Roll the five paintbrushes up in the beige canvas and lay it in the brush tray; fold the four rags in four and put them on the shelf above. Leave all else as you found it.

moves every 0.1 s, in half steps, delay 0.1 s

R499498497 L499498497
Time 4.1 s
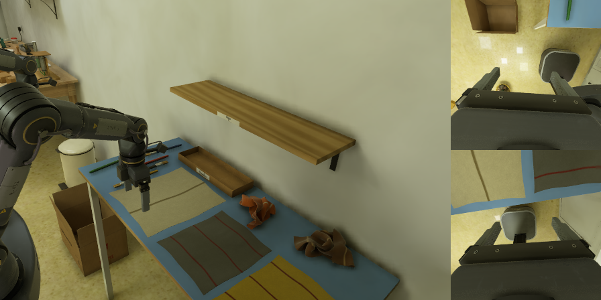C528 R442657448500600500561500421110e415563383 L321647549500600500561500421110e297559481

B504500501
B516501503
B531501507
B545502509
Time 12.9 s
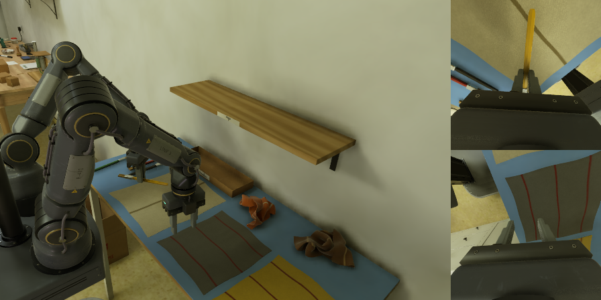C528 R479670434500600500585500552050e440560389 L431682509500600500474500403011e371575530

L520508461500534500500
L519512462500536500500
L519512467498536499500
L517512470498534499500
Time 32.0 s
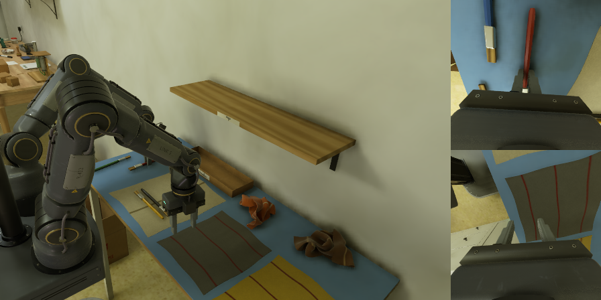C528 R479670434500600500585500552050e440560389 L424697566500600500568500426011e367589545

L497456496500506500500
L498452495500506500500
L498460492500508500500
L501470487500520500500
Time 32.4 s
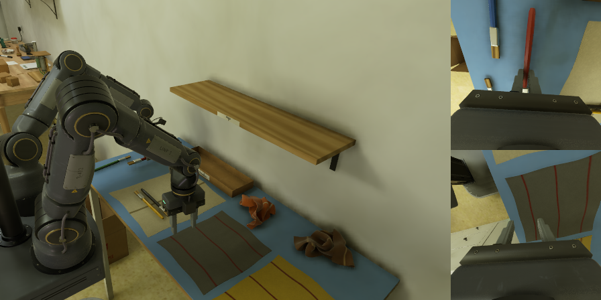C528 R479670434500600500585500552050e440560389 L424691566500600500565500424011e365585543

L505474475500532500500
L511478460500536500500
L517480450500538500500
L524482438500538500500
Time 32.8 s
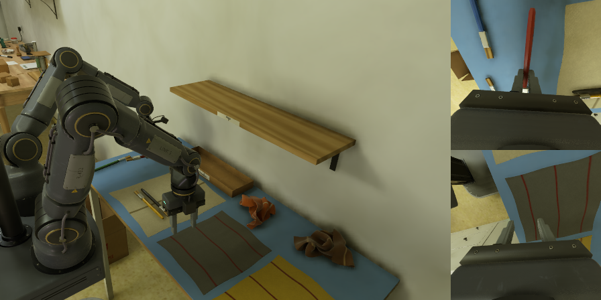C528 R479670434500600500585500552050e440560389 L425685561500600500549500413011e363582541

L525486431500536500500
L529486424500538500500e515496490
L529488424500538500500
L526492430500538500500
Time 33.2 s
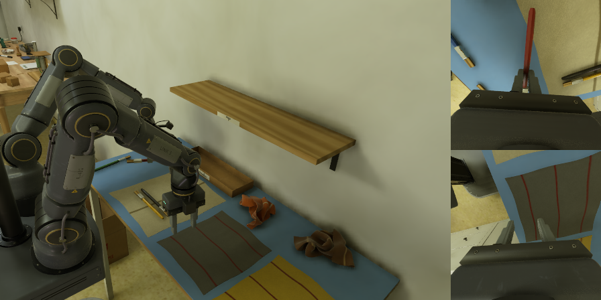C528 R479670434500600500585500552050e440560389 L432682545500600501520501402011e366580538

L524496433498538499500
L521498438498538499500
L520500440500538500500
L519504437500538500500
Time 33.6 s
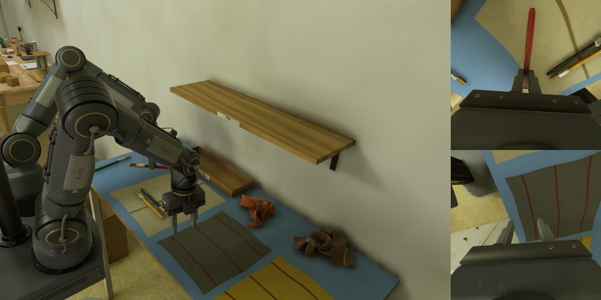C528 R479670434500600500585500552050e440560389 L437681532500600500492500400011e370580536

L523506435500538500500
L522508437500536500500
L519510437500536500500
L518512439500538500500
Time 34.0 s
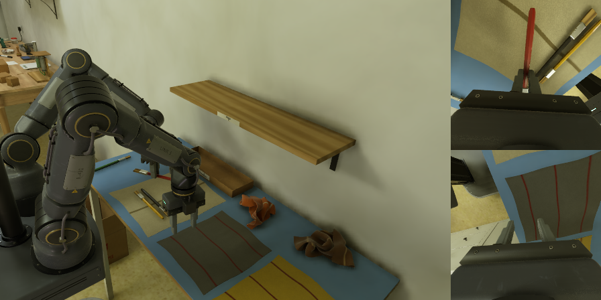C528 R479670434500600500585500552050e440560389 L442683518500600500465500406011e377582534

L517514445500538500500
L515514453499538497500e529522498
L514516459499538497500e527522501
L508516470500536500500e522520501
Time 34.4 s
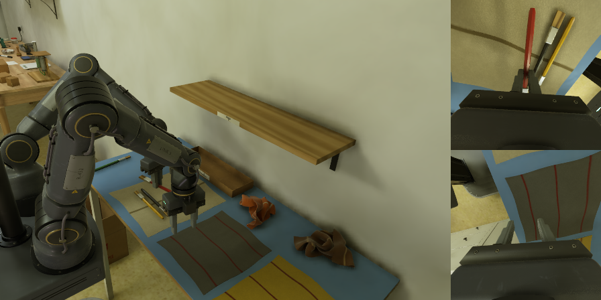C528 R479670434500600500585500552050e440560389 L446686507500600500440500420011e384585532

L506516481500534500500
L501518489500522500500
L499518497
L498520499
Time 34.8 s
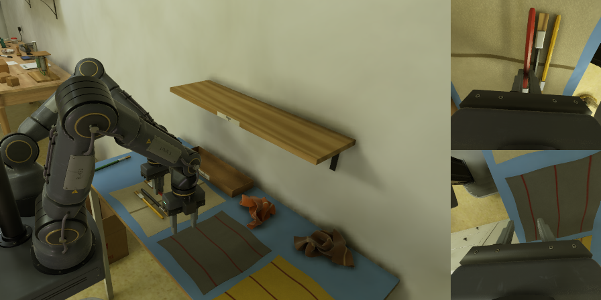C528 R479670434500600500585500552050e440560389 L447690503500600500425500434011e388589532

L499522497
L499524497
L498524499
L497516501
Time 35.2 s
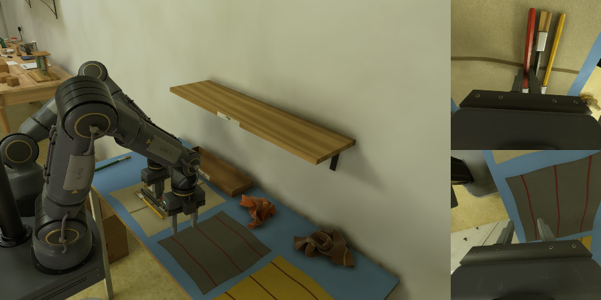C528 R479670434500600500585500552050e440560389 L447695503500600500425500434011e390591532

hold
L497500501
hold
L498500499500500500510
L498498499500500500507
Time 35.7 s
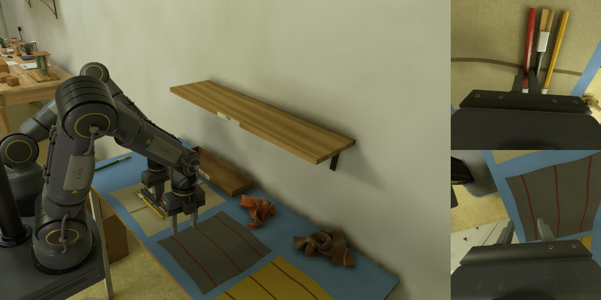C528 R479670434500600500585500552050e440560389 L447697503500600500425500434011e391592532

hold
hold
hold
hold
L497482501
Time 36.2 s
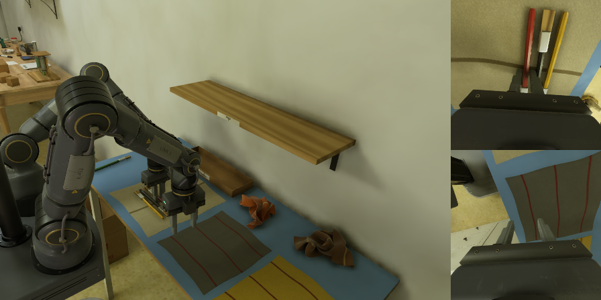C528 R479670434500600500585500552050e440560389 L447697503500600500425500434018e391592532

L497464501
L497460501
L495464502500498500500
L491472509500486500500
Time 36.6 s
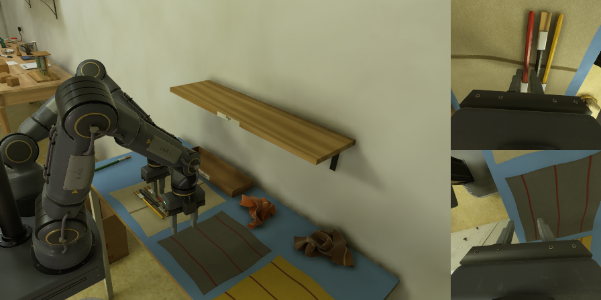C528 R479670434500600500585500552050e440560389 L447692503500600500425500434018e389589532

L483478514500470500503
L473480524500462500500
L463480534500462500505
L453482543500462500500e451476514
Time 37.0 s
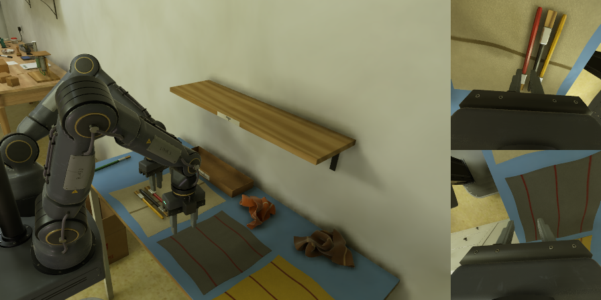C528 R479670434499600500585500552050e440560389 L444686506500600500438500421021e384585532

L446484548500462500500
L440486554500462500500
L438488557500460500504
L438490557500462500500
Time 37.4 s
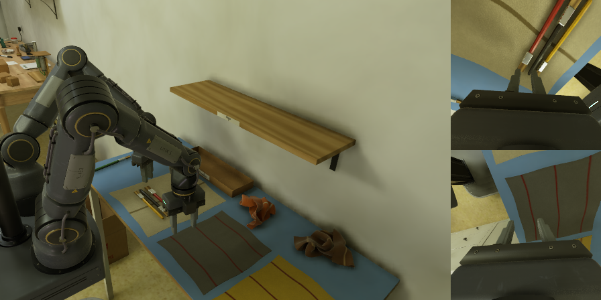C528 R479670434500600500585500552050e440560389 L433683516500600500463500407023e372579534

L437492554500462500500
L440494554500462500500
L443496553500462500500
L448498549500464500500
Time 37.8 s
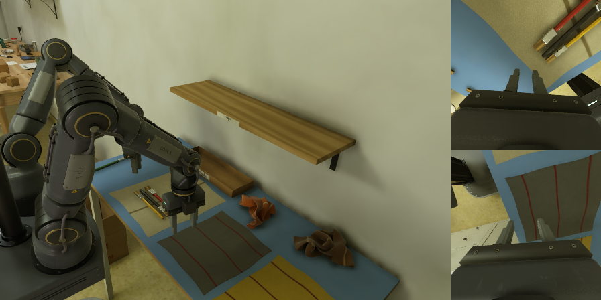C528 R479670434500600500585500552050e440560389 L421681528500600500491500400027e359574534

L449500545500462500500
L449502545500462500500
L449504545499462502500
L449506545499462502500
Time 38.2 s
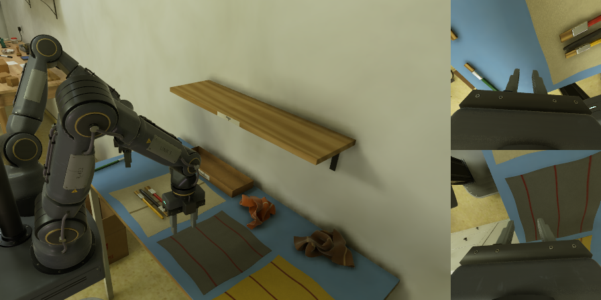C528 R479670434500600500585500552050e440560389 L410682538501600500518500402027e351571532

L452510544502462501500e473500503
L452512544502462501500
L452514544500462500500
L452514544500462500500
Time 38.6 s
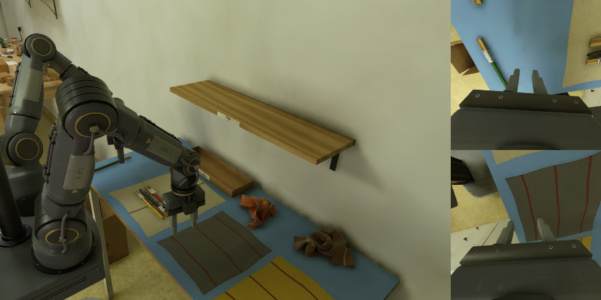C528 R479670434500600500585500552050e440560389 L400684548500600500545500411027e345571533

L449516545500462500500
L450520543500464500500
L454520541500464500500
L469512526502476501500
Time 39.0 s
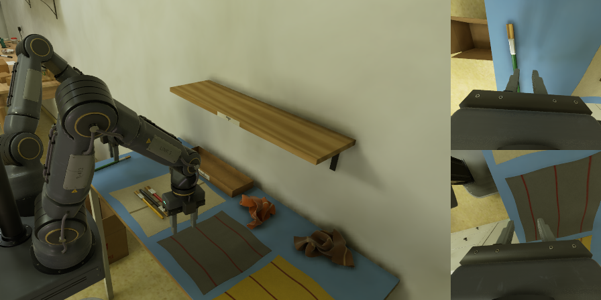C528 R479670434500600500585500552050e440560389 L390688558500600500568500427027e342572534

hold
hold
hold
L498500499
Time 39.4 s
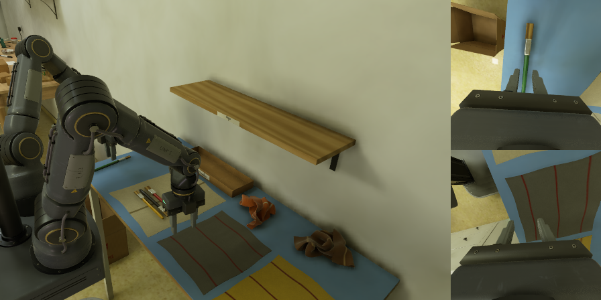C528 R479670434500600500585500552050e440560389 L386689561500600500576500434027e341572534

hold
L499508497
L499522497
L499532497
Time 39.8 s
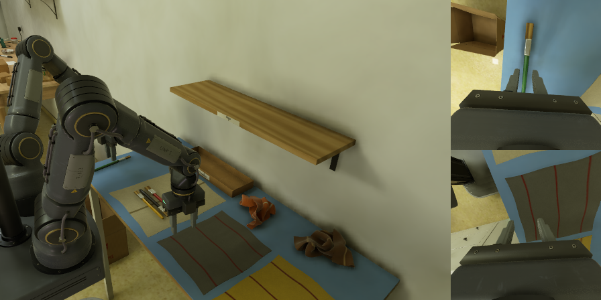C528 R479670434500600500585500552050e440560389 L386691561500600500575500434027e342572535

L500532500
L500522500
L498514499
L499508497
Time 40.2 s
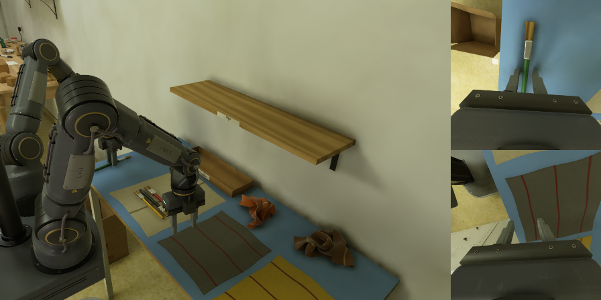C528 R479670434500600500585500552050e440560389 L386696561500600500575500434027e344575538

hold
hold
L498498499501500498473
hold
